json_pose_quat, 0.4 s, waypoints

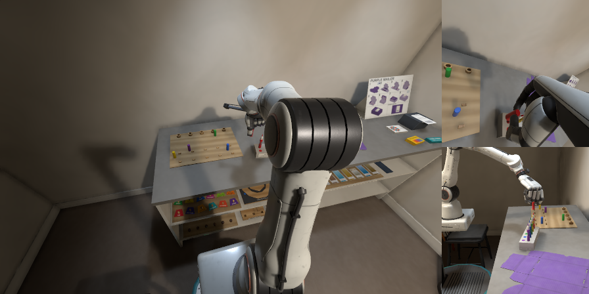R 649 -197 976, -3 -7 -100, 77 -64 2, 4, tips 25 47 154, 26 80 157, 9 64 89, -14 61 79, -31 60 72. Base. Camera 21 136 1519, 70 -17 -69, -24 -97 0
{"arm": {"position": [0.649, -0.197, 0.976], "rotation": [0.025, 0.905, 0.424, -0.031], "gripper": 0.004, "thumb": [0.025, 0.047, 0.154], "index": [0.026, 0.080, 0.157], "middle": [0.009, 0.064, 0.089], "ring": [-0.014, 0.061, 0.079], "little": [-0.031, 0.060, 0.072]}, "base": [0.000, 0.000, 0.000]}

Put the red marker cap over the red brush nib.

{"arm": {"position": [0.645, -0.261, 0.993], "rotation": [0.032, 0.904, 0.424, -0.030], "gripper": 0.000, "thumb": [0.025, 0.053, 0.152], "index": [0.027, 0.075, 0.154]}}
